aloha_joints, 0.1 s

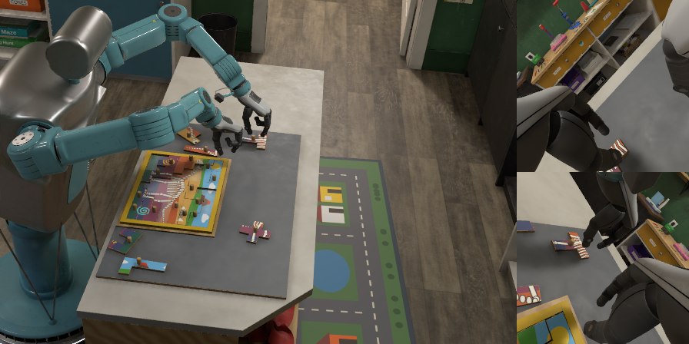R joints 130 -2 -110 87 75 -53 71, 575 123 84, -1 0 -100, 87 49 -1, 14, tips 15 27 125, 16 67 125, 7 43 74. L joints 126 52 -110 103 68 -55 54, 651 243 78, 0 0 -100, -99 13 0, 13, tips 15 -27 125, 15 -66 126, 6 -44 74. Torso joints 97. Base. Camera 766 -1509 1271, -5 79 -61, 99 10 6
[2.196, 0.906, -1.919, 1.803, 1.186, -0.953, 0.938, 0.14, 0.015, -0.027, 0.125, 0.015, -0.066, 0.126, 0.006, -0.044, 0.074, 2.267, -0.043, -1.928, 1.521, 1.310, -0.929, 1.240, 0.14, 0.015, 0.027, 0.125, 0.016, 0.067, 0.125, 0.007, 0.043, 0.074, 0.097, 0.000, 0.000, 0.000]

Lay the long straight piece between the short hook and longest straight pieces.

[2.197, 0.905, -1.919, 1.805, 1.184, -0.955, 0.942, 0.14, 0.015, -0.027, 0.125, 0.015, -0.066, 0.126, 0.006, -0.044, 0.075, 2.223, -0.038, -1.914, 1.521, 1.257, -0.944, 1.250, 0.14, 0.015, 0.026, 0.124, 0.015, 0.068, 0.125, 0.007, 0.044, 0.074, 0.096, 0.000, 0.000, 0.000]
